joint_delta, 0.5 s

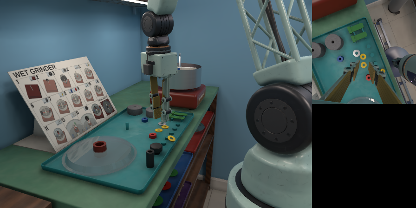R joints 34 21 136 -7 24 -88, 437 -294 72, -2 -4 -100, -87 49 0, 38. Torso joints 22. Base. Camera 114 549 408, 36 -88 -31, -93 -38 0

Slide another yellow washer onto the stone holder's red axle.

R499537516474444458500 B500500500
